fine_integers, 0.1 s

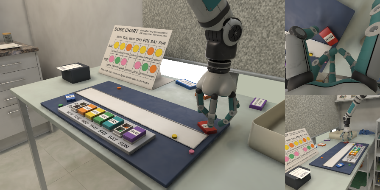R 671 -190 64, -1 -1 -100, -45 -89 2, 64, tips 0 -66 146, 112 -37 130, 16 22 147, -16 21 146, 6 2 134. Base. Camera 151 -470 383, 61 69 -40, 75 -66 -1
67138,-18960,6378,30446,-7183,-175,6360,0,-6592,14612,11166,-3658,12954,1563,2176,14689,-1603,2132,14619,643,192,13357,0,0,0

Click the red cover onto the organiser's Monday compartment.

67357,-19154,5461,30394,-7300,-134,6338,0,-6570,14613,11149,-3632,12874,1601,2129,14695,-1591,2127,14623,656,189,13356,11,3,3
